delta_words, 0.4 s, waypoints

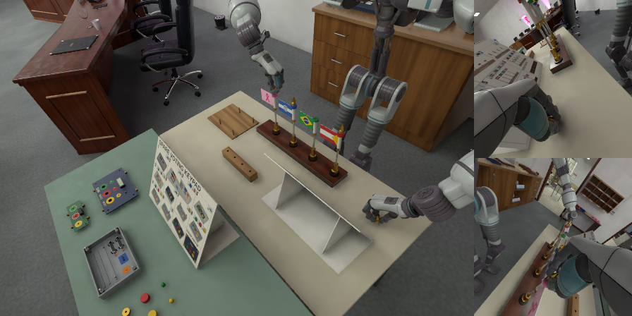R 65 716 1071, -1 100 0, 60 0 -80, 2, tips 22 49 152, 33 71 154, 9 71 154. L 402 993 538, -1 100 -1, 79 1 -61, 2, tips 22 -45 153, 34 -64 154, 9 -71 155. Base. Camera 1017, -10 73 68, 99 14 0

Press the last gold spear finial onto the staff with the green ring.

R right 0 close 2t501514495i498492497m500493497 L right 0 close 2t501489497i499504498m500506497 B500500500
